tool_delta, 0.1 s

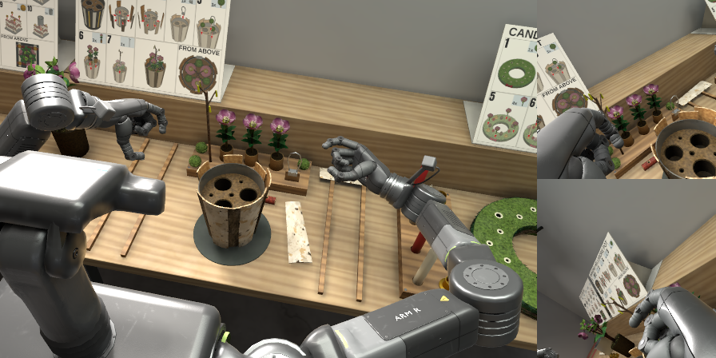R 164 653 684, -99 -11 -7, -7 0 100, 38, tips 15 10 114, 15 83 115, 6 43 74, -10 40 66, -21 40 59. L -197 620 666, 39 92 -2, -44 17 -88, 39, tips 15 -10 115, 15 -84 116, 6 -44 74, -10 -40 66, -21 -39 60. Base. Camera 1796, 4 73 68, 100 -6 0

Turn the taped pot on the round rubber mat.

R500500500t500500500i500500500m500501499r500500499l500500500 L500500500500500500501t499500500i500500500m500500500r500500500l499500500 B504452500
